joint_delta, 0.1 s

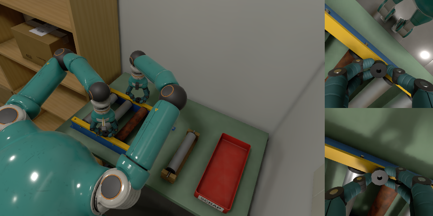R joints 146 38 -103 75 122 -80 125, 555 8 93, 0 0 -100, 44 -90 0, 18, tips 0 -19 144, 12 17 145, -12 16 145. L joints 128 42 -64 127 -71 95 -115, 306 6 93, 0 1 -100, -64 77 1, 19, tips 0 20 144, 12 -16 146, -12 -16 145. Torso joints 334. Base. Camera -118 -433 861, 64 29 -71, 49 -87 9

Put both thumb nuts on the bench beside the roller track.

R480505536498472479228485t500532482i500476490m500477490 L531513468497514468756485t500470485i500523490m500523490 B500500500
